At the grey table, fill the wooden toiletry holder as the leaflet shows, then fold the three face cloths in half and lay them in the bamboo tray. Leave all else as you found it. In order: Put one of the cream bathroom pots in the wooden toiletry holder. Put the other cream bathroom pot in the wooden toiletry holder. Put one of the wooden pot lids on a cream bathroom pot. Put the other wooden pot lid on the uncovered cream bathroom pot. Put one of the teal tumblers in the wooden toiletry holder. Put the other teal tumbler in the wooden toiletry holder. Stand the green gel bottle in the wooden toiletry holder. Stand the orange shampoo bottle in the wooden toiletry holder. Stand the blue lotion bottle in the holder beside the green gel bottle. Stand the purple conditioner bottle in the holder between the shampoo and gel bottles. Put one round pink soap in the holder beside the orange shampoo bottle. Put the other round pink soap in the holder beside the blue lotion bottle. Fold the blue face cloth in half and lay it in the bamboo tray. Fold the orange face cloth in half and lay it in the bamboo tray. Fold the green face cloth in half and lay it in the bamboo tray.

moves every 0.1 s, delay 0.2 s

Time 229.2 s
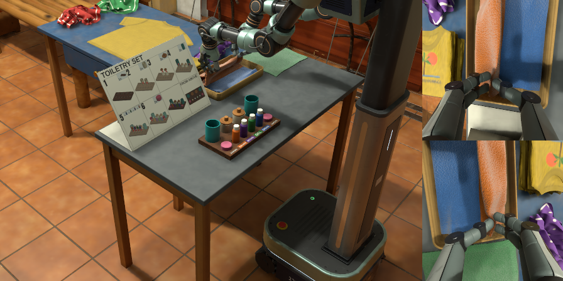C537 R536761755465594497429476566000t500494642i512509646m488509645e619686710 L505760717500594534572524435002t500508643i512489646m488489646e557688639

R503503497500500499500 L503503497
R503503497 L503502497
L502500498499500500500
L501499499
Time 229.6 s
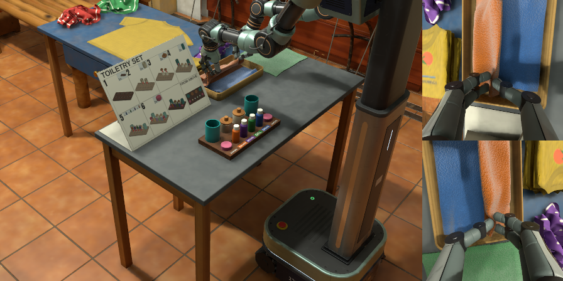C537 R537764753467594496428477566000t500494642i512509646m488509645e619686710 L506762716501594534572523435002t500508643i512489646m488489646e558688638

hold
hold
hold
R502496498 L502497498
R503494498 L503495497
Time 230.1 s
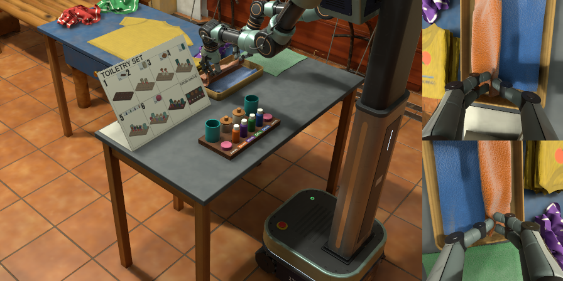C537 R538764753467594496428477566000t500494642i512509646m488509645e619686710 L506762716501594533572522434002t500508643i512489646m488489646e557688639

R504493497 L505493496
R504492496499500500500 L505491495
R505492496 L505491495
R504491497 L505492496
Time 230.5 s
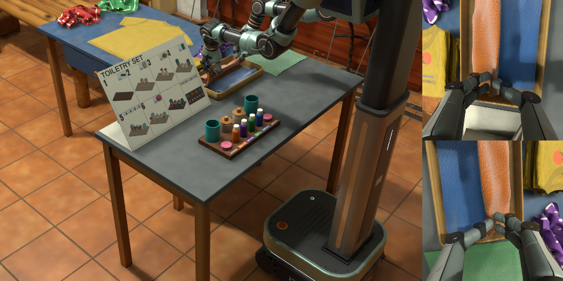C537 R539761752467594496428477566000t500494642i512509646m488509645e621687708 L507760714501594533572523434002t500508643i512489646m488489646e560689637

R503492497 L504493497
R503494497 L503494497
L503497497
hold
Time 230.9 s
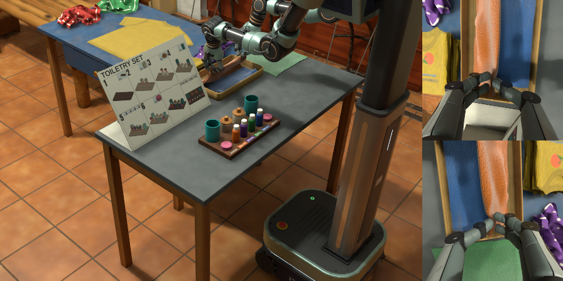C537 R540758751467594496428478566000t500494642i512509646m488509645e622689706 L509757713501594533572522434002t500508643i512489646m488489646e562691636

hold
hold
L500498500
hold
hold
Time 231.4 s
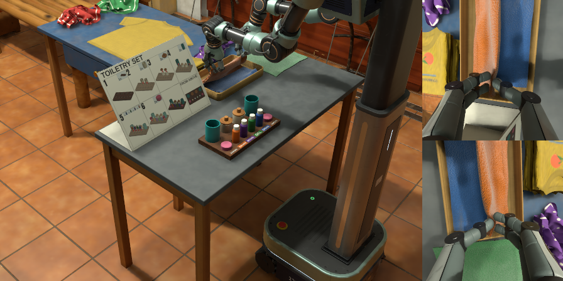C537 R540758751467594496428478566000t500494642i512509646m488509645e622689706 L509757713501594533572522434002t500508643i512489646m488489646e562691636

hold
R502500499500500499500 L502501498
R503502498 L502503498
R503504497499500499500 L503505497499499499500
R503505497 L503506497
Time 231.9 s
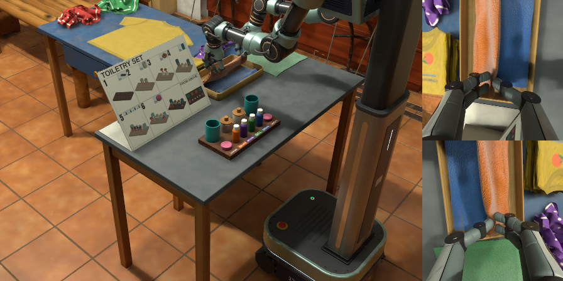C537 R541759751468595495428479566000t500494642i512509646m488509645e622689706 L509758712501594533572522434002t500508643i512489646m488489646e563691635

R503505497499500499500 L503506497499500499500
R504507496499500498500 L504507496499500499500
R504507497499500498500 L504508496499500499500
R504506497 L505509496499500498500
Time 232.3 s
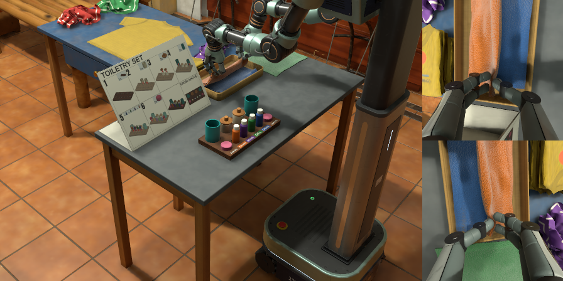C537 R542762750470595494428481566000t500493642i512509646m488509645e622688707 L510761711502595532573520435002t500508643i512489646m488489646e562691635

R505507496499500499500 L504509496499500498500
R505508495499500499500 L504509496498500499500
R504507496499500499500 L504508496
R504507497499500499500 L504508497499500499500
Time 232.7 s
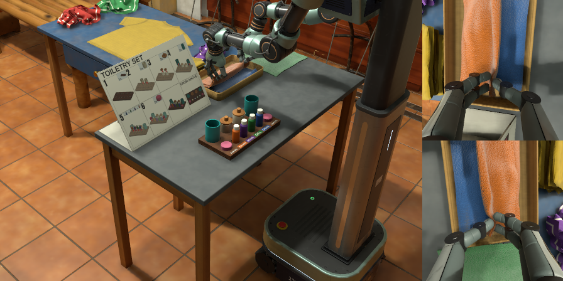C537 R543765748471595493427483566000t500493642i512509646m488509645e622688707 L512765710505595529573517434002t500508643i512489646m488489646e562691635

R504506497499500499500 L504508497
R504506497 L503506497499500499500
R503505497 L503505497
R502503498500500499500 L502504498
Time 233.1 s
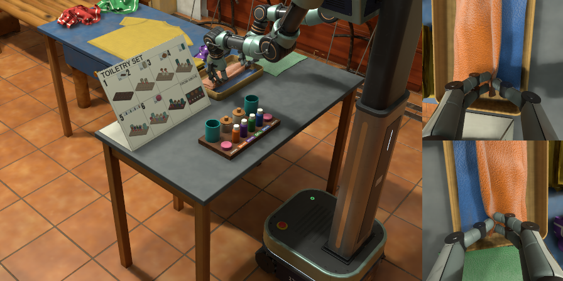C537 R545769747473596491427485567000t500493642i512509646m488509645e622688707 L513769709506596528574515434002t500508643i512489646m488489646e561691635

R502501498 L502502498
hold
hold
hold
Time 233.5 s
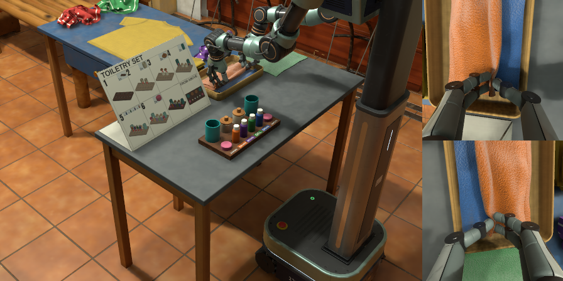C537 R545770747474596491427486567000t500493642i512509646m488509645e622688707 L514770708506596528574515434002t500508643i512489646m488489646e561691635

hold
R502499498
R504499497 L501499499
R505500496
R504500496 L502499498
R503499497t500507496i500493496m500493496 Lt500492496i500509496m500508496
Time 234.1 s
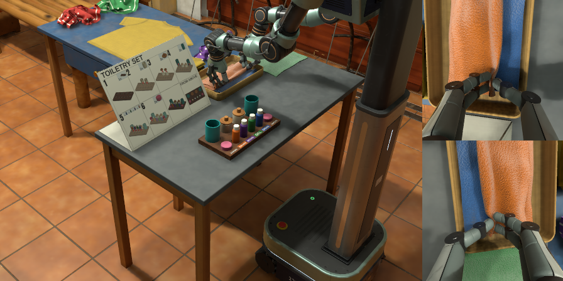C537 R546770746474596491427486567000t500493642i512509646m488509645e623689706 L514770708506596528574514434002t500508643i512489646m488489646e561691635

Rt500493501i500505500m500505500 Lt500505500i500497499m500497499
Rt500484503i500513501m500513501 Lt500515502i500489500m500489500
Rt500482503i500514501m500514501 Lt500517503i500487501m500488501
hold
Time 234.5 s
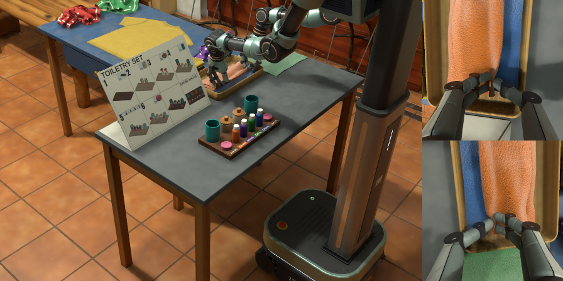C537 R547770745474596491427486567008t500488643i512513646m488513645e624690705 L514770708506596528574514434009t500513643i512487645m488486645e562691635

Rt500495501m500504501 Lt500505501i500495501m500496501
Ri500501500
hold
hold
hold
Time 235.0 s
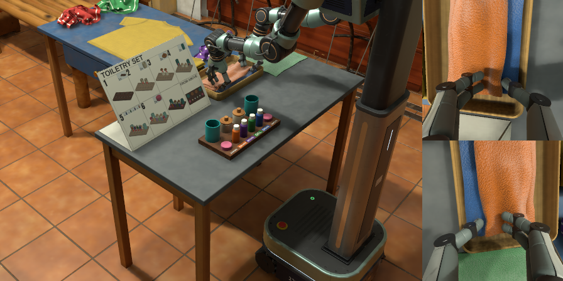C537 R547770745474596491427486567030t500476646i512523646m488523647e624690705 L514770708506596528574514434030t500525646i512477647m488477647e562691635

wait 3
R501493500499500501500 L500493499500500499500
R502487500 L499487499
R502482500499500501500 L498482499501501499500
R501479501499499501500t500496500i500504500m500504500 L498479500501501499500t500503500i500496500m500496500
R499477503t500489500i500511500m500511500 L496476502501500499500t500511500i500489500m500489500
